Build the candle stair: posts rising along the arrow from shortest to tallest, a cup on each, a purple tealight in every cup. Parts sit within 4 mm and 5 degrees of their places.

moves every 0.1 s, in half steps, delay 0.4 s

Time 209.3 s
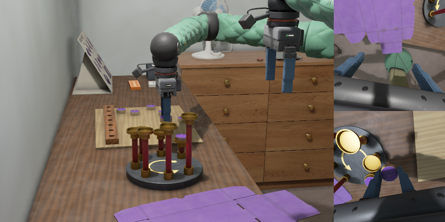C516 R497607582500600500485500599036e540549701 L561562501500600500492500600110e624537397

hold
hold
hold
R500500500
R500504502
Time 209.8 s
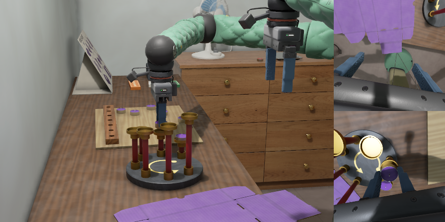C516 R495609577500600500485500599036e537550696 L561562501500600500492500600110e624537397

R500508504
R500508504
R502508502
R502506502
R502506502
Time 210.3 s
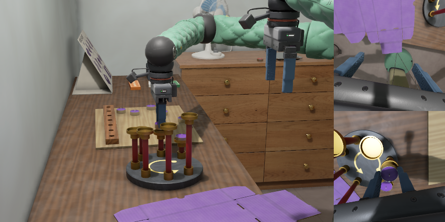C516 R495610576500600500485500599036e537550696 L561562501500600500492500600110e624537397

R502508502
R502506502
hold
hold
hold
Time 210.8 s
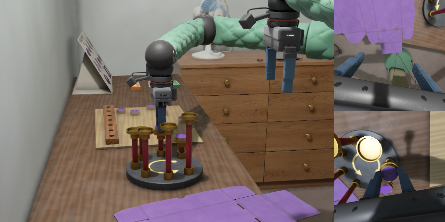C516 R495613576500600500485500599036e537552696 L561562501500600500492500600110e624537397

hold
hold
R502496504
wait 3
R502498502500500500520
hold
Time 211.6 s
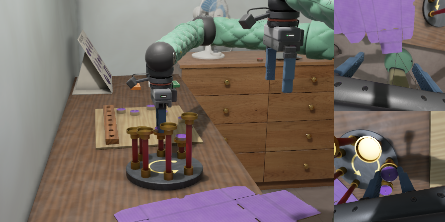C516 R495613577500600500485500599036e537552696 L561562501500600500492500600110e624537397

hold
hold
R502488502
R502472502
R503460508
R506460519
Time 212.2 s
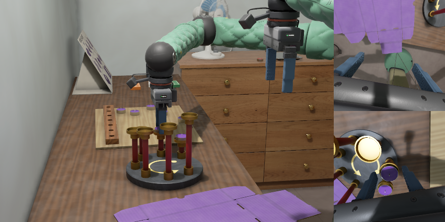C516 R495613577500600500485500599056e537552696 L561562501500600500492500600110e624537397

R511470545
R516486577e528496559
R520498600
R523506608
R523512606
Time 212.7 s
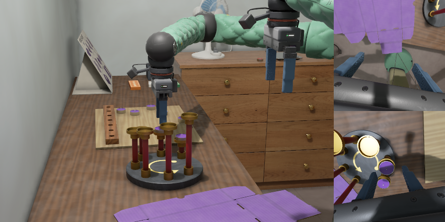C516 R496605581500600500485500599056e539549701 L561562501500600500492500600110e624537397

R523514606
R523514604e556508575
R523516606
R523518606
R523522606
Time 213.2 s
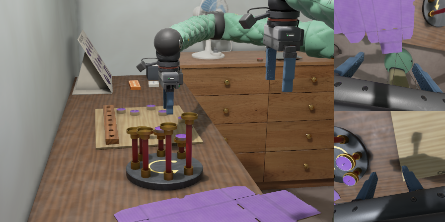C516 R501608610500600500485500599056e554551725 L561562501500600500492500600110e625537397

R521524608
R523526606e571514561
R522526602e568512553
R522526602e569510549
R520530598
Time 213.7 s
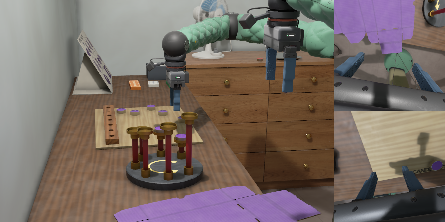C516 R507614639500600500485500599056e574554747 L561562501500600500492500600110e625537397

R520536596
R518534579
R513530549
R506520521
R501506506
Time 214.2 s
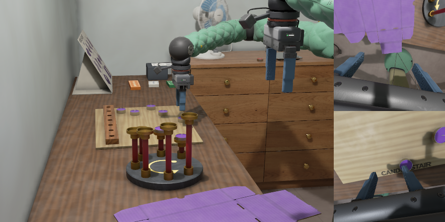C516 R513623667500600500485500599056e596558762 L561561502500600500492500600110e624537397

R500498500
hold
hold
hold
hold
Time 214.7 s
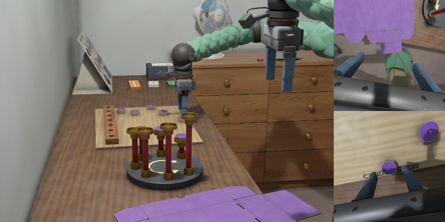C516 R514628674500600500485500599056e601559765 L561562502500600500492500600110e624537397

R502496496
hold
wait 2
R502506500
R502514500
R502522500
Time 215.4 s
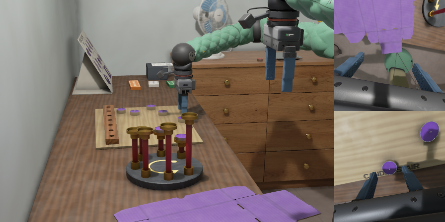C516 R514628674500600500485500599056e601559765 L561562502500600500492500600110e624537397

R502524500
R502520500
R502516500
hold
R502500500
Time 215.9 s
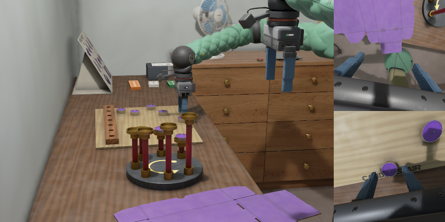C516 R514632674500600500485500599056e601561765 L561561502500600500492500600110e624537397

R502496500500500500475
hold
hold
hold
hold
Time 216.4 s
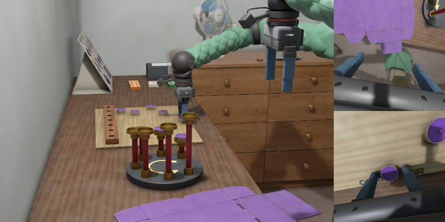C516 R514635674500600500485500599056e601562764 L561561502500600500492500600110e624537397

hold
R502496498500500500492
R502484498
R500470496
R494460479500498500500e475484488
R487456455500496500500
R481454430502494500500
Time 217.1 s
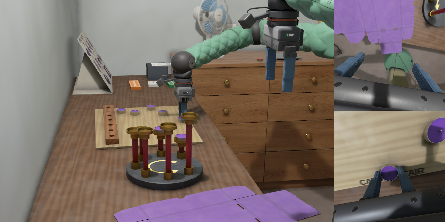C516 R514634673500600500485500599036e601561764 L561562502500600500492500600110e624537397

R475458414500492500500
R472458404500490500500
R472462402500490500500e413488438
R472464402500490502500e413484430
R472466402498490502500e419486430 Le490506503
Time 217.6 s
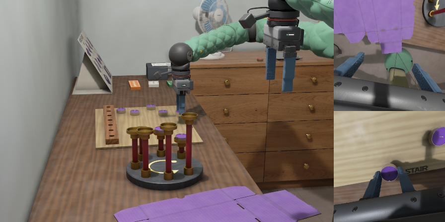C516 R510624662500600500481500598036e589558758 L561562502500600500492500600110e624537397

R474468402498490500500e420492426
R472470406500492500500e424494423
R472470404500492502500e428488421
R472472404500490502500e431488417
R472472404500490500500e435492416
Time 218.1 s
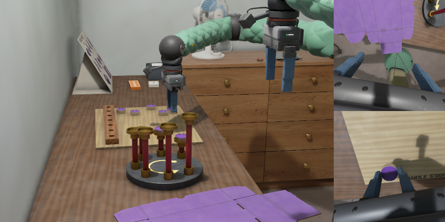C516 R502615635500600500472500596036e567554740 L561562501500600500492500600110e624537397

R472472404498492500500e439492414
R472476404498492500500
R472476402500490500500
R470478403500490502500
R470482405498490502500
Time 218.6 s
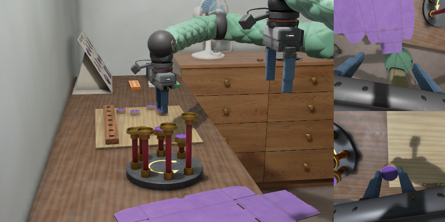C516 R493608608500600500464500593036e549549719 L561561501500600500492500600110e624538397

R473488408498490500500
R475492414500492500500e464498407
R484500437500494502500
R490508465
R497508488
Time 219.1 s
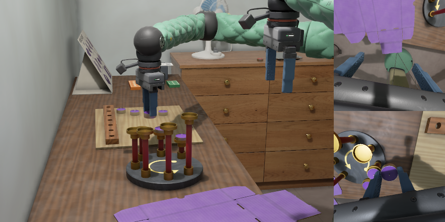C516 R485603581500600500455500590036e536548694 L561562501500600500492500600110e624538397

R500500500
hold
hold
hold
hold
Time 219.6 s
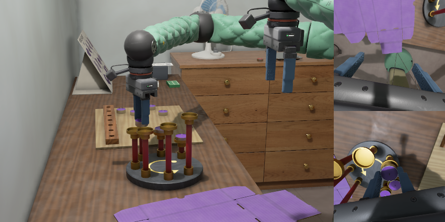C516 R481604568500600500452500588036e533548684 L561562501500600500492500600110e624537398

R502498504
R503498506
hold
hold
hold
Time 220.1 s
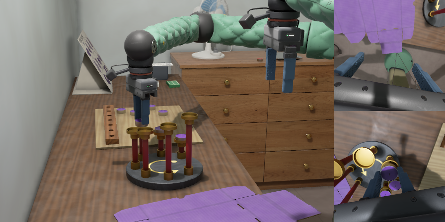C516 R481604568500600500452500588036e533548684 L561562501500600500492500600110e624537397

R502500502
R502504502
R500506504
R500506504
R502508502
R502508502
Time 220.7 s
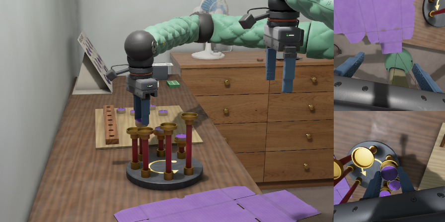C516 R481605569500600500452500588036e533548684 L561562501500600500492500600110e624537397

R502506502
R502506502
R502506502
hold
R502498502
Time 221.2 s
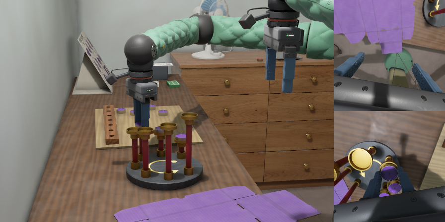C516 R481608569500600500452500588036e533549684 L561562501500600500492500600110e624537397

hold
hold
R502498502500500500520
hold
hold
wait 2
